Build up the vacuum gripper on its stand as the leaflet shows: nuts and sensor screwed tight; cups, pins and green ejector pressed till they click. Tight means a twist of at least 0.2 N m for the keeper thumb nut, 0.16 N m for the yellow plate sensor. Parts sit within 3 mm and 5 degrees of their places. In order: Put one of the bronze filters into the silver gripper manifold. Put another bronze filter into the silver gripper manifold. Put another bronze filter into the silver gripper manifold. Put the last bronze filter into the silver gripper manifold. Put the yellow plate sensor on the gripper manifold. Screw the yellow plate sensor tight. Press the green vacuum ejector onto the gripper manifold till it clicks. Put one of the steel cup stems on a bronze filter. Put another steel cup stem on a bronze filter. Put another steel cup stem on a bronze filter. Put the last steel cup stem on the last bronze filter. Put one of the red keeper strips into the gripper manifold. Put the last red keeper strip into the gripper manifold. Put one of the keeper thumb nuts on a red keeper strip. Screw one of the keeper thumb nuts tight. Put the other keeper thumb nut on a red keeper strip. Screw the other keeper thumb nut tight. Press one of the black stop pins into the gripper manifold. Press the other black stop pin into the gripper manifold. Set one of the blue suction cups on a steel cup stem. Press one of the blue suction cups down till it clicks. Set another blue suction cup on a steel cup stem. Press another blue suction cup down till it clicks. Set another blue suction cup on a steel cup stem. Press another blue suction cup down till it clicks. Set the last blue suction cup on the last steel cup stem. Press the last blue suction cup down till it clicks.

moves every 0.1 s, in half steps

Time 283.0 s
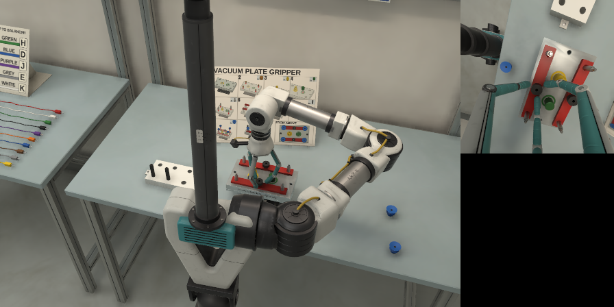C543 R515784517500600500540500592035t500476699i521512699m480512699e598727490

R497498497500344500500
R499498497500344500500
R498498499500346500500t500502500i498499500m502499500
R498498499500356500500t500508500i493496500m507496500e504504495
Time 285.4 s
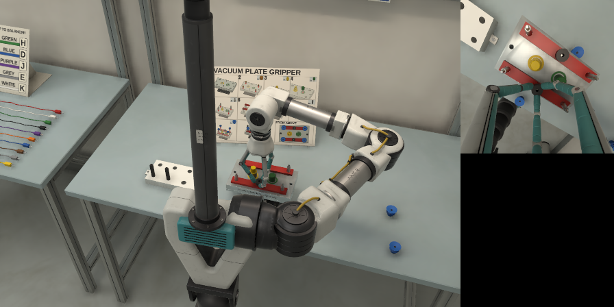C543 R515785516500600500594500466019t500484698i514508698m486507698e598725489

R498496499501656498500
R498498499500656500500
R498498499501656498500e504486495
R498498499500656500500
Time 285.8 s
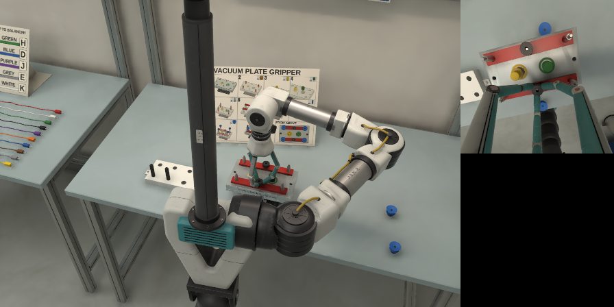C543 R515785516500600500538500408019t500485698i513508698m486508699e599723489

R498496499500656500500
R498498499500658500500
R498498499500658500500
R496498499501656498500e503488497
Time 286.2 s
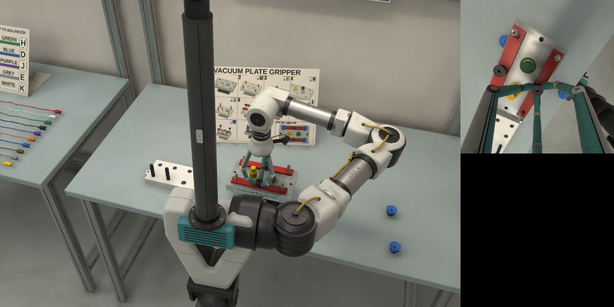C543 R515785516500600500457500410019t500485698i514508698m486508699e599722489

R496496499501656498500
R496496499501656498500i474488489m527484488
R498496499500654500500
R498498499500640500500e504488493
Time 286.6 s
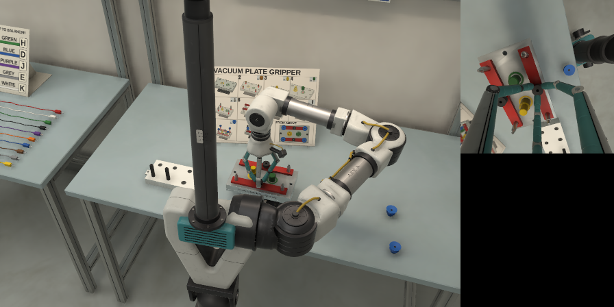C543 R515785516500600500404500471019t500485698i514508698m487508699e599720489

R498498499500620500500
R498498499500584500500t500517494i473488488m527484487
hold
hold
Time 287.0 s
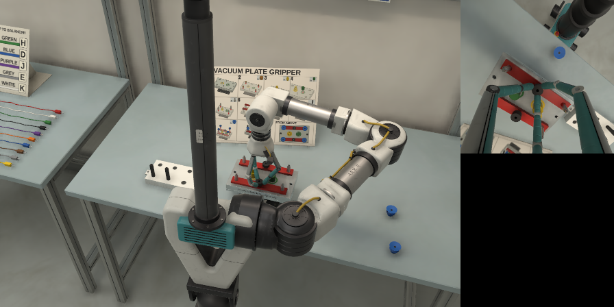C543 R515785516500600500403500523019t500485698i514508698m487508698e599718488

hold
hold
hold
R498496499501502498500t500513496i479492492m520488491
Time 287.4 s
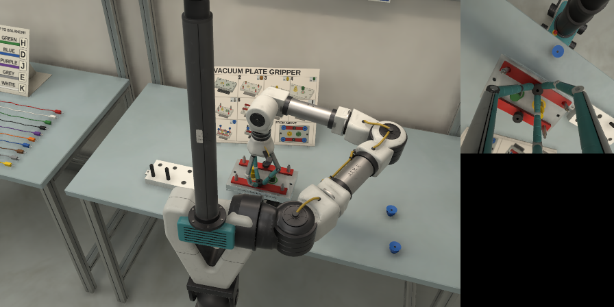C543 R515785516500600500403500526019t500485698i514508698m487508698e599718488

R498496499501498498500t500504499i493497498m507496498
R498496499500470500500t500499500i501500500m499500500
R496498499500434500500t500499500i501500500m499500500
R496498499500396500500t500499500i501500500m499501500
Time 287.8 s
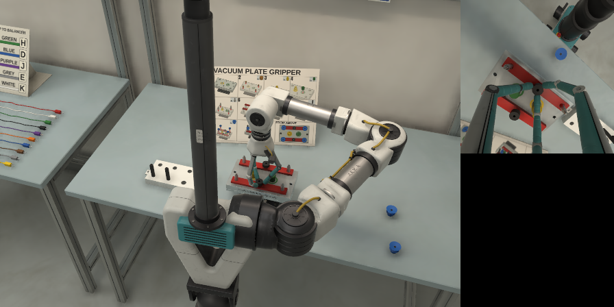C543 R516784516500600500400500508023t500482698i516509699m485508699e599719488

R496498499500370500500t500498500i501501500m499501500
R496498499500354500500t500497500i503501500m497502500
R498498499500348500500i502501500m497502500e506508495
R499498497500346500500t500498500i502501500m497502500
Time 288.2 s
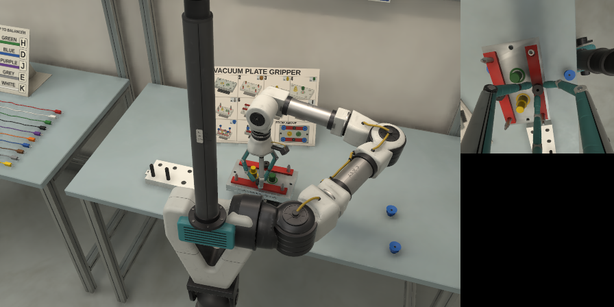C543 R515784517500600500422500438029t500480698i519511699m482511699e599721489

R499498497500344500500t500497500i502501500m498501500
R497498497500344500500t500497501i502501500m498501500
R496498499502344501500
R496498499502344501500t500499501
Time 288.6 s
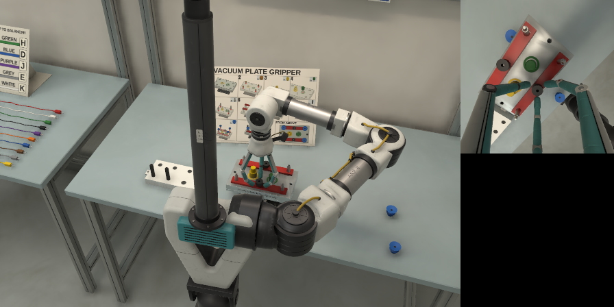C543 R515784516500600500493500400035t500476699i521512699m479512699e599722489

R496498499502344501500
R499498497500344500500e503508497
R499498497500344500500
R498498499500344500500
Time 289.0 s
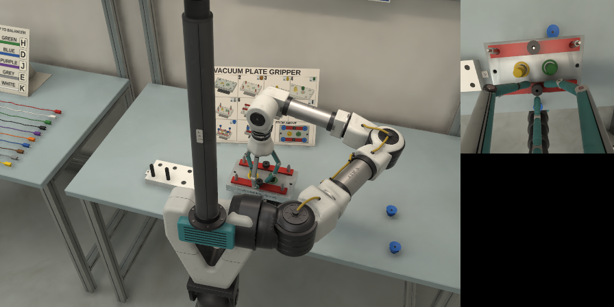C543 R515784516500600500569500428035t500476700i521512699m479512699e599724489

R496498499500344500500
R496498499500344500500
R496498499500344500500e505510497
R498498499502344501500
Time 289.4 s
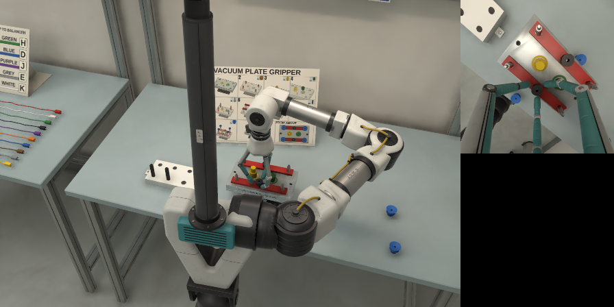C543 R515785516500600499600500502035t500476700i521512699m479512699e598725490

R499498497502344501500
R499498497500344500500
R499498497500344500500e501504496
R496498499500344500500
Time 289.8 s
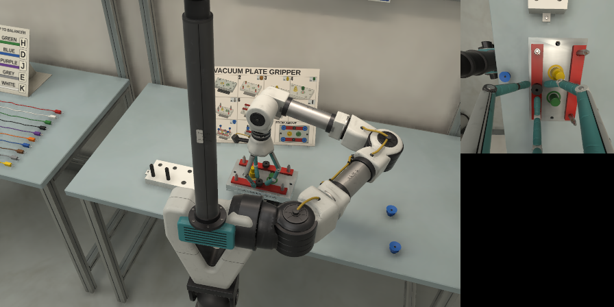C543 R515784516500600500566500575035t500476700i521512699m479512699e598727490

R496498499500344500500
R496498499500344500500
R496498499500344500500
R498498499500344500500
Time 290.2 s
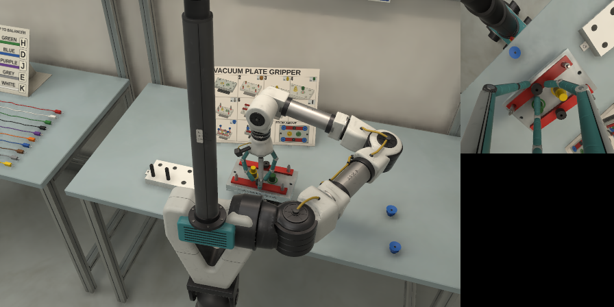C543 R515784517500600500489500599035t500476700i521512699m479512699e598728490

R499498497500346500500t500503500i498499501m501499501
R499498497500358500500t500509500i493497501m506496501e506506495
R499498497500376500500t500505500i491495500m509495500
R496498499500416500500t500505500i494497500m505497500
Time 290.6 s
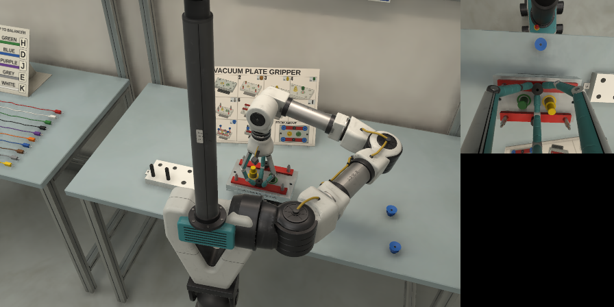C543 R515784516500600500425500566022t500482700i515510700m485508700e598729490

R496498499501460498500t500505499i495496498m504498499
R496498499501512498500t500513496i485490493m515493494
R496498499501558498500t500519492i476484488m524488489
R498498499500600500500t500515494i481487491m519491492
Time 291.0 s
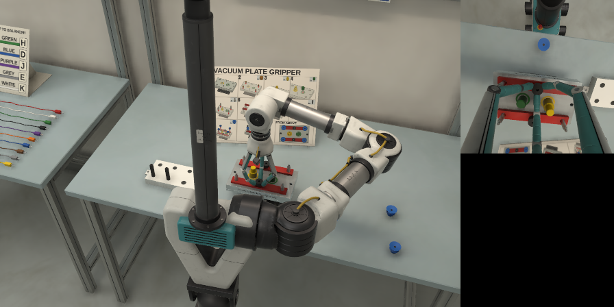C543 R515785516500600500428500570018t500484699i514509699m487506699e598729490

R496498499500628500500e506492494
R496496499500644500500
R496496499500652500500
R496496499500654500500t500516494i479488491m519491492
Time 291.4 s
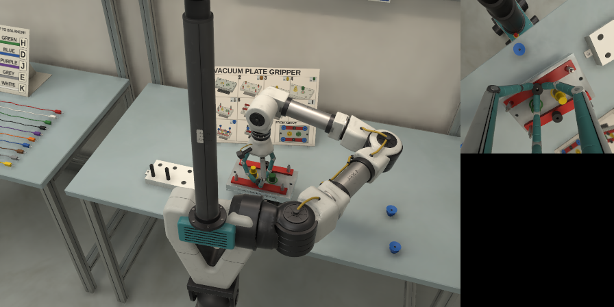C543 R516785516500600499485501599019t500484699i514509699m486506699e598727490

R496496499502656501500t500518494i477486490m522490491
R496496499503656499500t500520493i474485488m525489489
R496496501501656498500t500521492i473483487m526488488e508492494
R496496501500656500500
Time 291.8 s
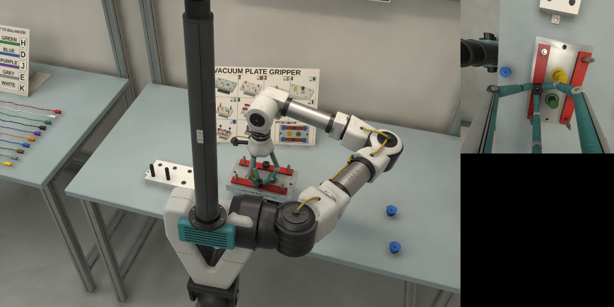C543 R515785516500600500563500578018t500484698i513509699m487506699e598727490

R497496501500656500500
R497496501502656501500
R497496501501656498500e506488494
R497496501501656498500
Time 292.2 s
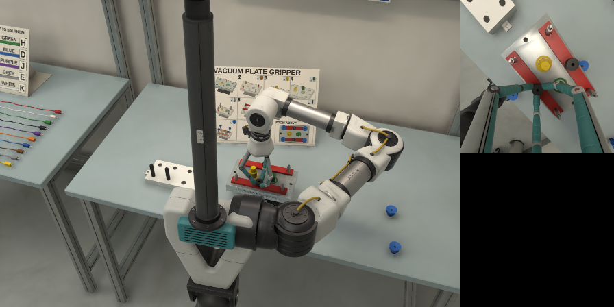C543 R515785516500600500600500507018t500485698i513509699m486506699e598726489

R499496502501658498500
R499496502500658500500t500520493m527489489
R499496502502656501500
R499496502502656501500e507490492
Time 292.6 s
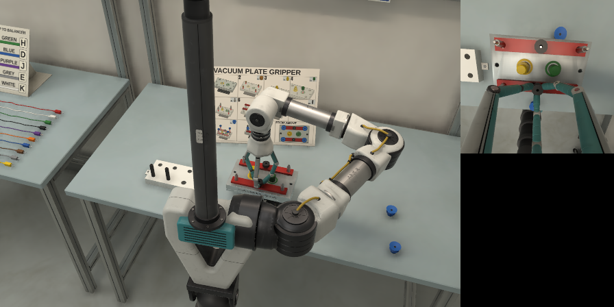C543 R515785516499600500565500424018t500485698i513510699m486507699e598724489

R500496500501656498500
R500496500501656498500
R500496500501656498500
R500496500500656500500
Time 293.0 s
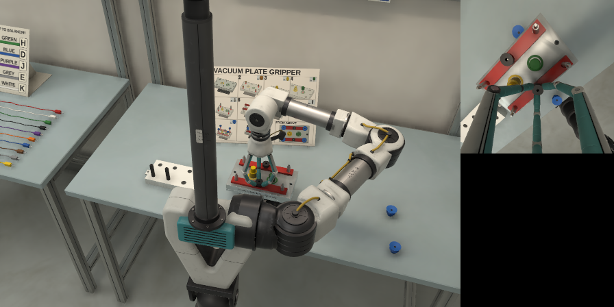C543 R515785516500600500487500401018t500485698i513510699m487507699e598723489

R501496498500656500500e507486492
R501496498500656500500
R501496498500656500500m528489488
R499496497501656498500
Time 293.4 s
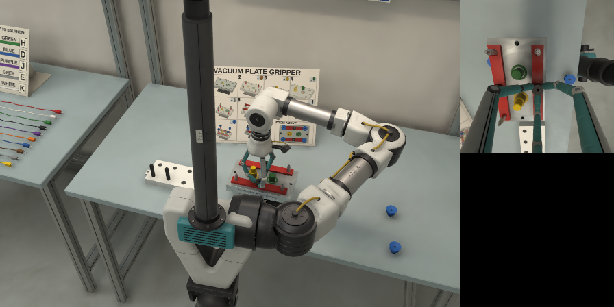C543 R515785517499600500418500442018t500485698i515509699m488508699e599721489

R499496497500654500500
R499496497500642500500i472484487m526486488
R499496496500622500500i470486487m524485488
R497496495500584500500i469488487m522484489e504492495
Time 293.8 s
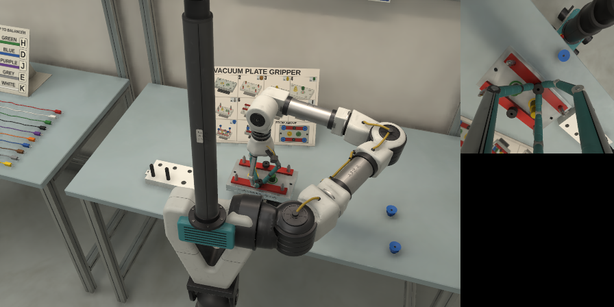C543 R515785517500600500400500505018t500485698i517507699m490510698e599720488

hold
Ri468489487m521483489
hold
Ri467490487m520483489
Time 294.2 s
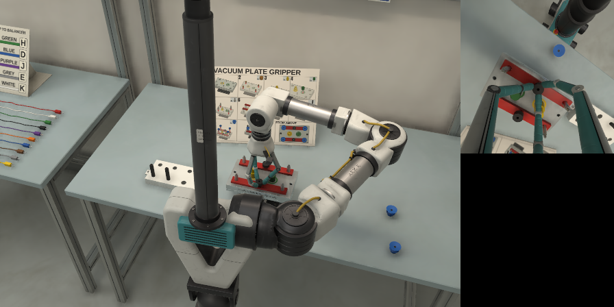C543 R516785517500600500403500525018t500485698i517507699m490509698e599719488

hold
Rt500515495i475491491m516486492
R495496494500502500500t500505499i491497498m506496498
Rt500499500i501500500m500501500
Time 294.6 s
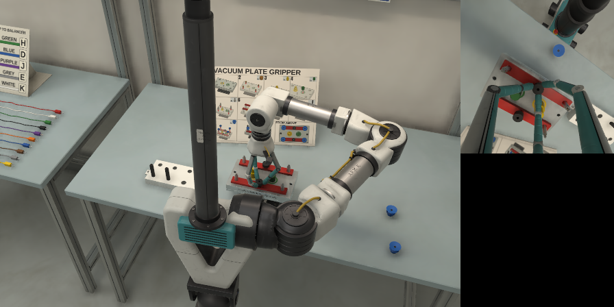C543 R516785517500600500403500526019t500485699i517508700m489509699e599719488

R495496494500490500500t500499500m499501500
R497498497500468500500t500499500i501501500m499501500
R497498497500428500500t500499500i502501500m499500500
R496498499501390498500t500495500i504503500m495503500
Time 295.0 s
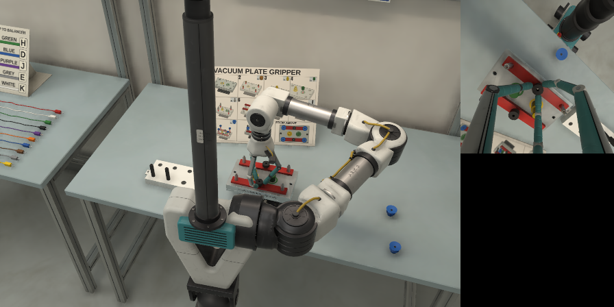C543 R515785516499600500400499506025t500482699i519509700m486511699e599719488

R496498499501364498500t500494500i503503500m493503500
R496498499501350498500i501503500m494501500e503510499
R498498499500346500500
R499498497500344500500
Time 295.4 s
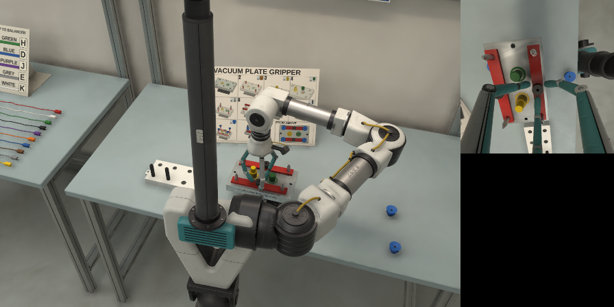C543 R515785517500600500425500434035t500476699i521512700m479513699e599721489

R499498497500344500500
R499498497500344500500
R496498499500344500500e503506497
R496498499500344500500
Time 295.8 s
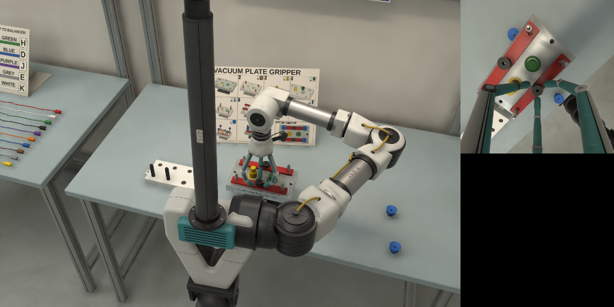C543 R515785516499600500498500400035t500476699i521512700m479513699e599723489

R496498499501344498500
R498498499500344500500
R498498499500344500500
R499498497500344500500
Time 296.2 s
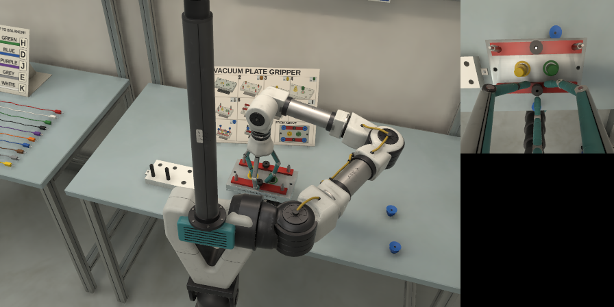C543 R515785516500600499573500431035t500476699i521512700m479513699e598724489

R497498497502344501500
R497498497502344501500e506510495
R498498499500344500500
R498498499500344500500
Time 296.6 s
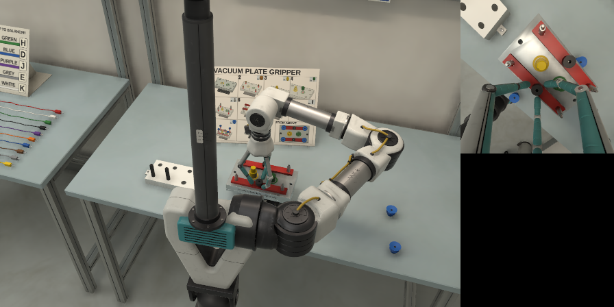C543 R515785516500600500600500507035t500476699i521512700m479513699e598725489

R498498499500344500500
R496498499500350500500t500502500i497498499m502498500e506508495
R497498497500376500500t500507500i495497499m507496500
R496498499500408500500t500510500i495498500m509495500
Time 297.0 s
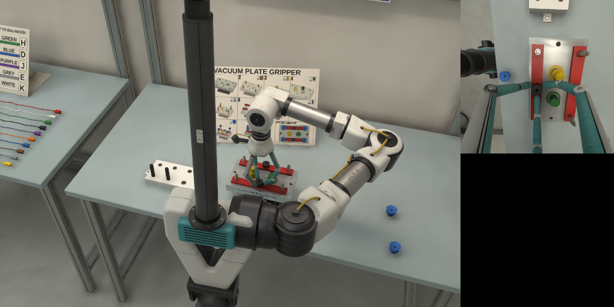C543 R515785516500600500568500574026t500481699i517510699m484510699e598727490

Rt500504500i497498500m504498500
R498498499500480500500t500498500i497498500m499500500
R498498499500518500500i496498500
R498498499500552500500i496498500
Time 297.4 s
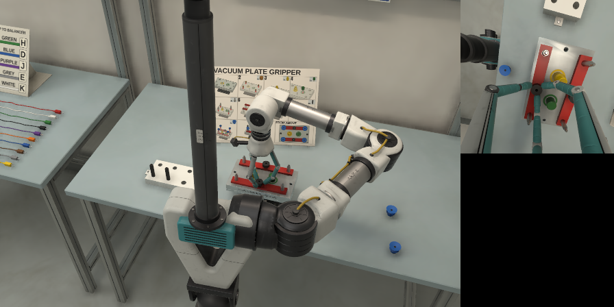C543 R515785517500600500560500580024t500480699i514508700m484509700e598727490

R499498497500592500500t500504499i496498498m505497498
R499498497500618500500t500510497i489494495m513493495e504490493
R499498497500620500500t500515496i483491493m519489493
R496498499501606498500t500515495i480492493m517487493
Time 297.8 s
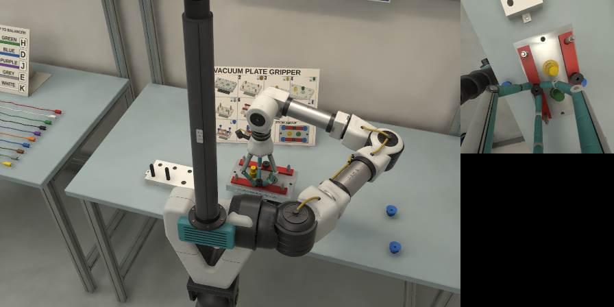C543 R515785516500600500594501535019t500483699i515504698m488511699e598726489

R497498497500572500500i480495493m515485493
Ri478498493m513483494
Rt500515495i475498492m514479492
Rt500517494i472498490m516476490
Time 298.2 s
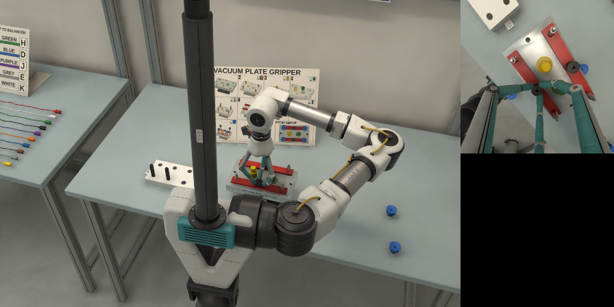C543 R515785516499600500599501512018t500484698i515502698m490513698e598725489

R498496499t500519493i469497488m518474488
Ri468498488m518473488
R499496497501506498500i468499488m517472488
R499496497501528498500i468500488m517471488
R499496497501554498500
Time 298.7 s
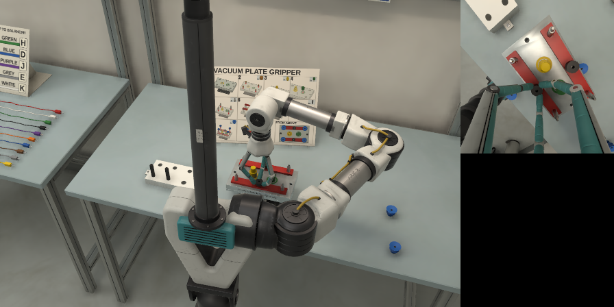C543 R515785517500600500600500509018t500484698i514502698m490512698e598725489

R499496497500576500500t501519493i467501488m517470488
R499496497500582500500t501519493i467502488m516469488
R499496497500564500500t501519493i467503488
R497496497500540500500t501519493i466504488m516468487
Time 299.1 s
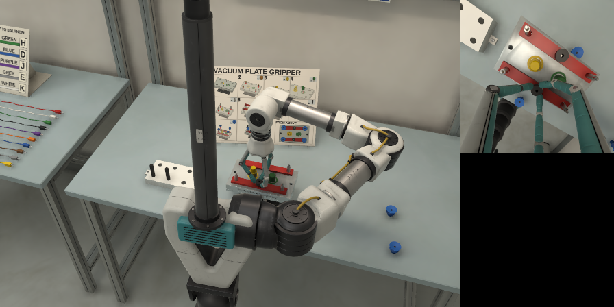C543 R515785517500600500596500471018t500484698i514502698m490512698e598725489

hold
hold
hold
hold
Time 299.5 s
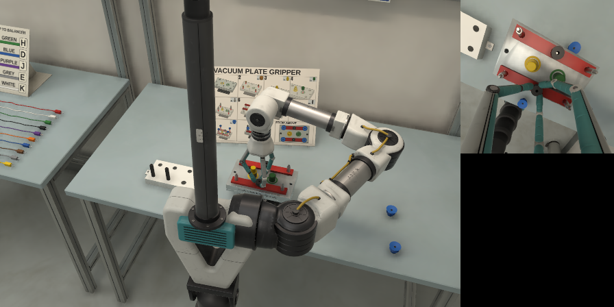C543 R515785517500600500593500464018t500484698i514502698m490512698e598725489

R497496497500528500500
R497496497500554500500
R497496497500578500500e504490495
R497496497500584500500t501519493i466505488m515467487
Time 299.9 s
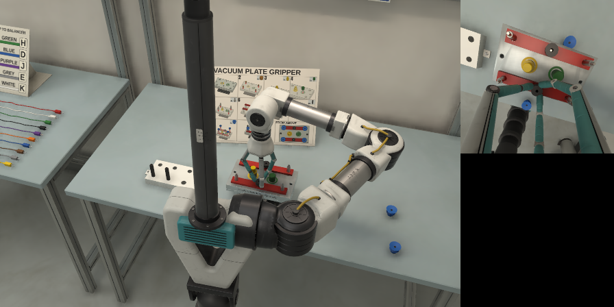C543 R515785517500600500584500446018t500484698i514501698m490513698e598725489

R497496497500566500500t501519493
Rt501519493
Rt501518493i468507489
R492496493t501518494i471508490
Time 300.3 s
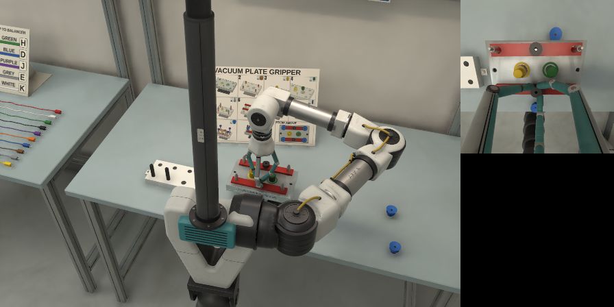C543 R516785517500600500566500425016t500485697i511499697m489514698e599724489

Rt501518494
Rt501517494
R492496493500506500500t502517494
R492496493500528500500t502517494
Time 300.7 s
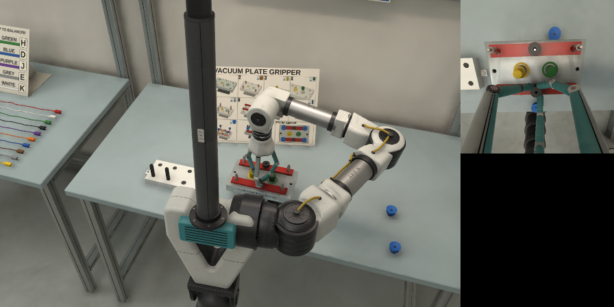C543 R516785517500600500564500423016t500485697i511499697m489514698e599724489

R492496493500554500500t502517494
R492496493500574500500t502517494
R492496493500582500500t502517494
R492496493500564500500t502517494i472511491
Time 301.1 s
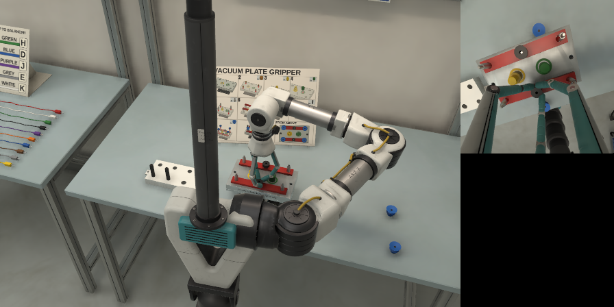C543 R516785517500600500533500406015t500486697i510496696m495517697e599723489

Rt502517494
Rt502518494
Rt502518494
Rt502518494
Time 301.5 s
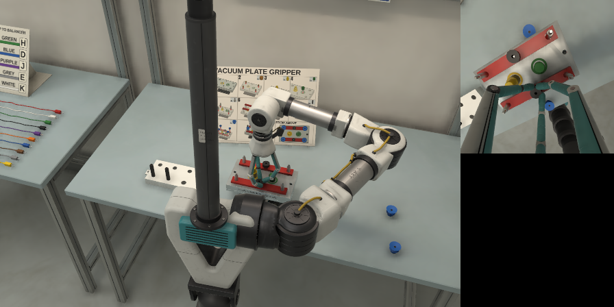C543 R517785517500600500522500402013t500486697i508498696m495515697e599723489

Rt502518494i475510492
Rt501513496i483502495m511476492
R485494495500502500500t500504498i494502498m503492498
R487494496500500500500t500495502i503509503m493491502
R487496496499486502500t500504500i492504500m500486499
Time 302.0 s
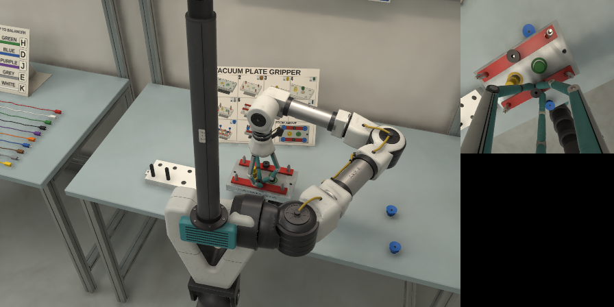C543 R517785517500600500521500402016t500485698i510497697m496516697e598723489

R489496496499474502500t500514496i479497493m509480494
R490498499499474502500t500522492i470487486m516477490
R490498499500490500500
R490496499502524501500t500521492m516477490
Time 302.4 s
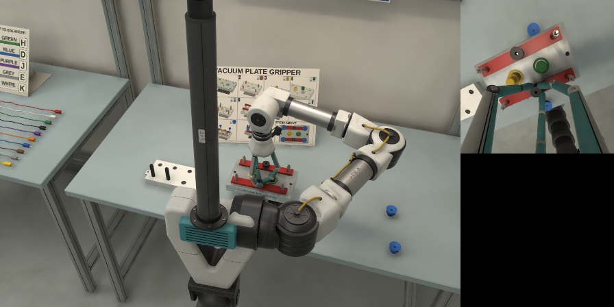C543 R517785516500600500530500405015t500484698i510500698m497515698e598723489

R488496498502556501500i472488487
R488496498501580503500i472487487e507494492
R488496498501588503500e507492492
R488496498499568502500
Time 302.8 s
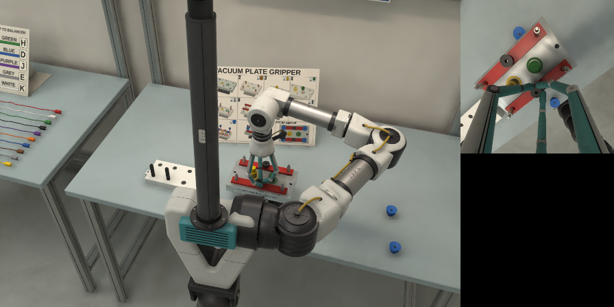C543 R517785516500600500496500400013t500486697i509495697m503514696e599723489

Ri473494488m506479494
Rt500521492i472494487m496483499
hold
Rt500519494i475497490m505481495
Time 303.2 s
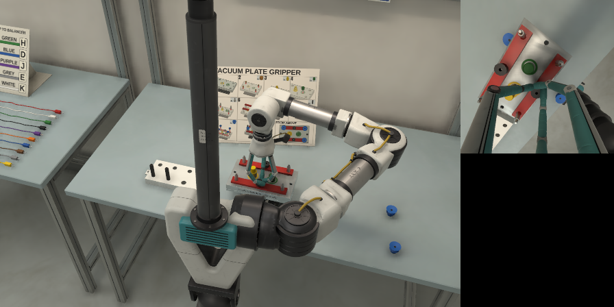C543 R517785516500600500478500402012t500488697i506492696m510510693e599722489

hold
R485494500502500501500t500518494i477497490m507484494
Rt500511496i485502494m498490498
Rt500505500i496508500m487495504
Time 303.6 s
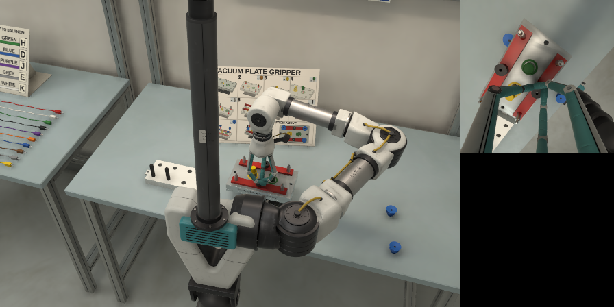C543 R517785517500600500477500403013t500488697i506492696m513509692e598722489

R486494498499486502500t500499502i505513503m478500507
R486494498499474502500t500498502i506514503m475501508
Rt500499501i507512503m471501508
R488500498500490500500i499509501m480492508
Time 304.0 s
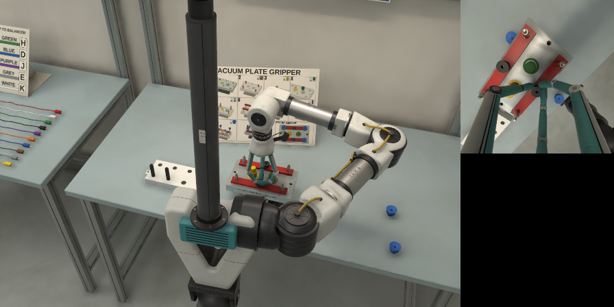C543 R517784516500600500486500401017t500485700i515503699m510511693e598722489

R489502501500524500500i498504500m485491507
R489502501500556500500m487492507
R489504501502582501500t500504499i495501499m485493505
R491504501502588501500t500512496i484496495m493488501
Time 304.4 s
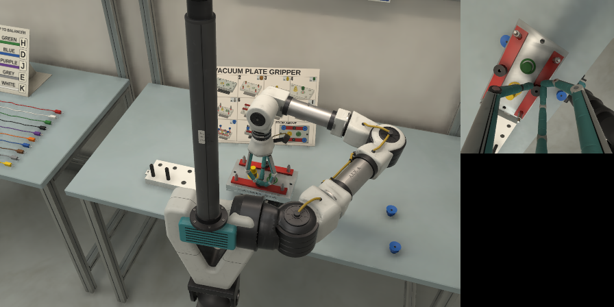C543 R516784516501600500466500406020t500484700i518505700m512508694e598722489

R491502501502570501500t500520492i473490489m502483496
Rt500525490i467487486m507480493
Ri470492488
Ri473496489
